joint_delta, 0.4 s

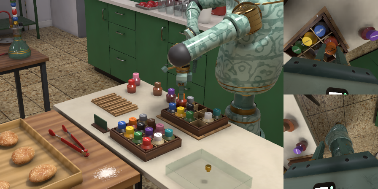R joints 77 43 -114 130 82 -87 -18, 277 -164 116, 0 0 -100, -67 -75 0, 43. L joints 72 35 -107 122 85 -90 120, 300 121 103, 0 0 -100, 0 -100 0, 33. Torso joints 424. Base. Camera 169 1928 916, 16 -90 -41, -98 -17 0

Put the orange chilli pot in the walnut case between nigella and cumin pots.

L463491494462457526478467 B500500500
